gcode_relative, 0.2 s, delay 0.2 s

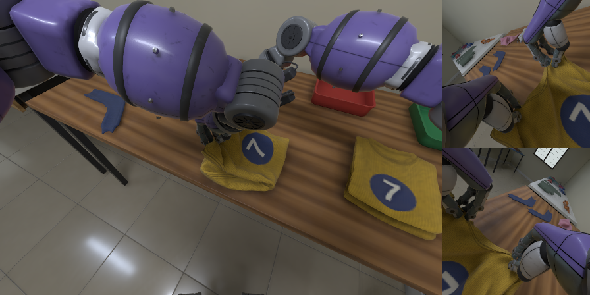R 596 -57 101, 0 -2 -100, 32 95 -2, 0, tips 19 43 122, 22 58 126, 6 56 126, -13 50 122. L 465 8 104, -1 0 -100, -80 -60 1, 0, tips 16 -48 120, 22 -61 126, 4 -57 125, -13 -51 122. Base. Head 0 52. Camera 186 0 435, 62 0 -79, 0 -100 0

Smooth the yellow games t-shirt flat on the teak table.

T1 G91 G1 X-2.5 Y-10.8 Z31.0 A0.8 B-0.5 C-1.2 S0.0
T2 G91 G1 X-1.2 Y-9.0 Z30.4 A0.4 B-1.0 C-2.6 S0.0
